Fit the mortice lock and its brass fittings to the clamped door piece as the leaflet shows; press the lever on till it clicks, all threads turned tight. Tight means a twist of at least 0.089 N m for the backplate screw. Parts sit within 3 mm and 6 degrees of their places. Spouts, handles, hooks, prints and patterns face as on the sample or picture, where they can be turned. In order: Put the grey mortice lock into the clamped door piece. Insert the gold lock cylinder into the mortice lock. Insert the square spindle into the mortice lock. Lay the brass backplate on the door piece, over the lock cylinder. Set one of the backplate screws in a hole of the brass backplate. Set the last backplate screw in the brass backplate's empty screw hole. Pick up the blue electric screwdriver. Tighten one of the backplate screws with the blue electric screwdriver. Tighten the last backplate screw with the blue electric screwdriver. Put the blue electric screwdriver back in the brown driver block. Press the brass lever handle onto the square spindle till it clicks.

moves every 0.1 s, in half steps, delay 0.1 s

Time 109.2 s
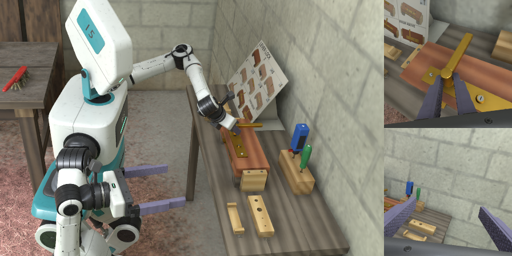C537 R506697447593507536536494407128e434767425 L565756591551572548568500427021e507696629

L502514499
L500516500
L500520500
L501526502
L501532502
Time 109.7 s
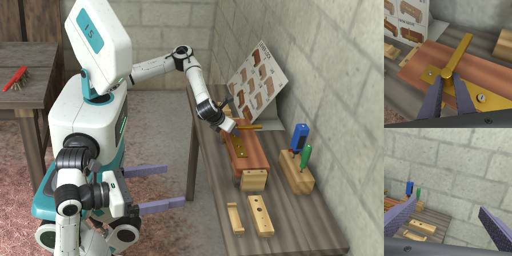C537 R505697447593507536536494407128e434767425 L565758591552570548569499427021e508698629

L503536501
hold
hold
hold
L500526500
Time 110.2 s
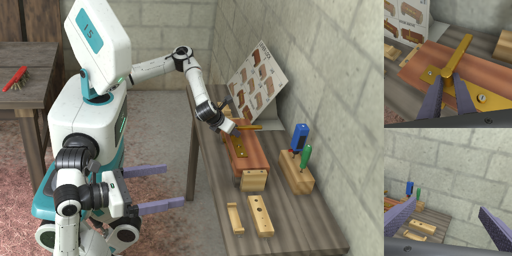C537 R505697447593507536536494407128e434767426 L565759591553569549569499427021e508698629

L499516498
L499508498
L499500498
L499496498
L499494498
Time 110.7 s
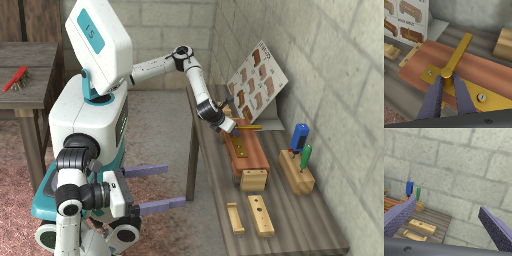C537 R506697447593507536536494407128e434767425 L565759591551571548568500427021e508698629

L499492498
hold
hold
L499496498
L500500500500500500517
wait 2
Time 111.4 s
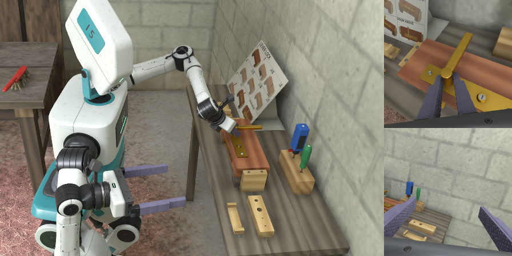C537 R506697447593507536536494407128e434767425 L565759591551572547568500427021e507698630

hold
hold
hold
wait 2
L491490491
L481478483e495470485
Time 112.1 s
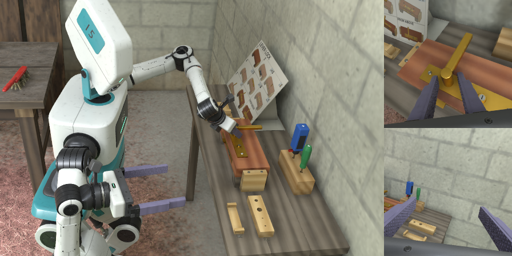C537 R506697447593507536536494407128e434767425 L565758591551572547568500427038e507698630

L471468476500502500500e488454484
L463462473500508500500e481446487
L449460473500520500500e473444504
L439462474500530500500e470454525
L435466476500534500500
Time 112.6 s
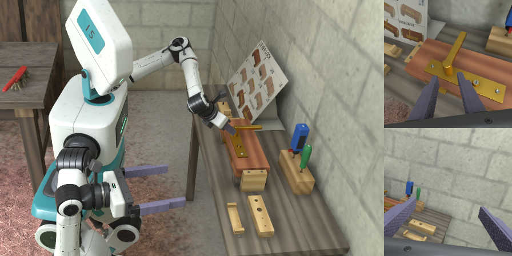C537 R506697447593507536536494407128e434767425 L556750585555572543562500422038e503686627

L438466477501536502500
L439468478501536502500
L443472478499532503500
L456478483499524503500
L472486489500516500500
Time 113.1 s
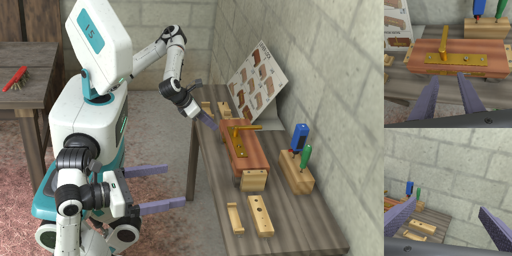C537 R506697447593507536536494407128e434767425 L539741578566572523533500406038e496680637

L487494495
L497498499
hold
hold
hold
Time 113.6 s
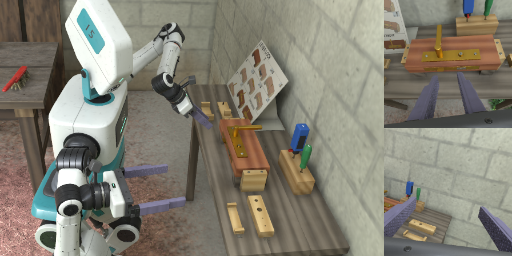C537 R506697447593507536536494407128e434767425 L535739577567572518526500403038e494679639

hold
hold
hold
hold
hold
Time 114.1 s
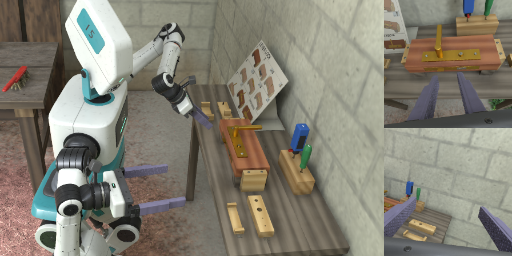C537 R506697447593507536536494407128e434767425 L535739577567572518526500404038e494679639

hold
hold
hold
hold
hold
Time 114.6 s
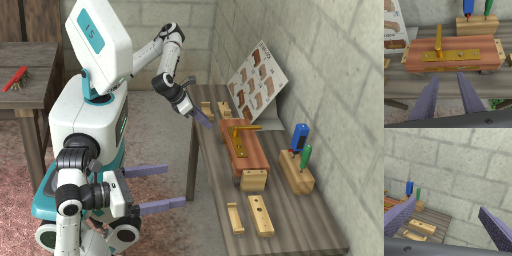C537 R506697447593507536536494407128e434767425 L535739577567572518526500404038e494679639

done
